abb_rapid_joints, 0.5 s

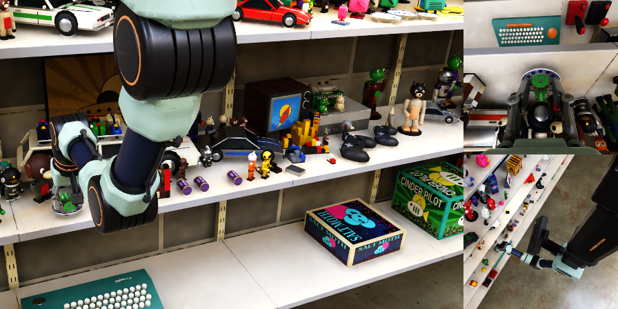R joints -4 26 72 -1 -76 3, 580 37 37, 38 0 -93, -2 100 0, 39. Torso joints 381. Base. Camera -589 227 713, 80 -42 -42, -44 -89 6
MoveAbsJ [-4.2,25.9,71.8,-1.4,-75.5,3.4], vmax, fine, tool0;
g_MoveTo 38.9;
Set_torso [380.5];
Set_base [0.0,0.0,0.0];

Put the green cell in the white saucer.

MoveAbsJ [-4.5,21.1,85.3,-1.5,-84.3,3.4], vmax, fine, tool0;
Set_base [0.0,-0.1,0.0];
